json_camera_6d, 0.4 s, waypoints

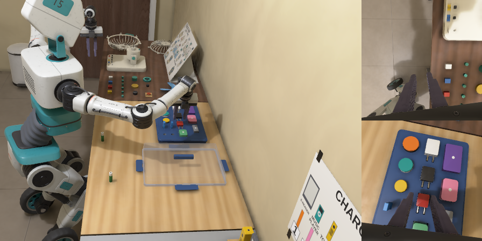R -6 -20 1890, -15 58 80, 98 -2 20, 42. L -539 -404 2224, -10 83 55, 95 -8 29, 26. Base. Camera 1091, 10 -83 -55
{"right": {"position": [-0.006, -0.020, 1.890], "rotation": [-0.127, -0.816, 0.564, 0.980, -0.017, 0.196], "gripper": 0.042}, "left": {"position": [-0.539, -0.404, 2.224], "rotation": [-0.281, -0.553, 0.784, 0.955, -0.079, 0.287], "gripper": 0.026}, "base": [0.000, 0.000, 0.000]}

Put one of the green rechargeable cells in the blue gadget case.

{"right": {"position": [-0.072, -0.035, 1.845], "rotation": [-0.459, -0.726, 0.511, 0.857, -0.210, 0.470], "gripper": 0.042}, "left": {"position": [-0.539, -0.404, 2.224], "rotation": [-0.281, -0.553, 0.785, 0.955, -0.079, 0.287], "gripper": 0.026}, "base": [0.000, 0.000, 0.000]}
